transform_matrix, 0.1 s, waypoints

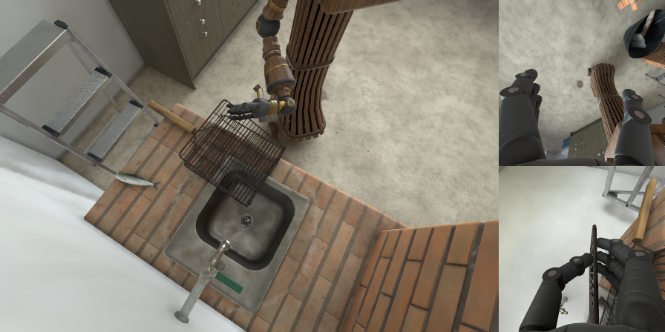R 335 -549 132, 2 -95 30, -31 -29 -91, 2, tips 0 8 140, 23 28 146, 0 27 146, -23 26 146. L 435 371 471, 0 0 -100, 0 -100 0, 126, tips 0 76 145, 23 -74 147, 0 -74 147, -23 -74 147. Camera 813 -616 874, -31 9 -95, 25 97 0
right matrix: -0.951 -0.309 0.016 0.335 0.078 -0.290 -0.954 -0.549 0.300 -0.906 0.300 0.132; gripper: 0.002; thumb: 0.000 0.008 0.140; index: 0.023 0.028 0.146; middle: 0.000 0.027 0.146; ring: -0.023 0.026 0.146
left matrix: 1.000 0.000 0.001 0.435 0.000 -1.000 -0.002 0.371 0.001 0.002 -1.000 0.471; gripper: 0.126; thumb: 0.000 0.076 0.145; index: 0.023 -0.074 0.147; middle: 0.000 -0.074 0.147; ring: -0.023 -0.074 0.147

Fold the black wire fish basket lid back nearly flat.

right matrix: -0.926 -0.374 0.039 0.344 0.102 -0.351 -0.931 -0.541 0.362 -0.858 0.364 0.154; gripper: 0.000; thumb: 0.000 0.016 0.134; index: 0.023 0.023 0.145; middle: 0.000 0.021 0.145; ring: -0.023 0.018 0.144
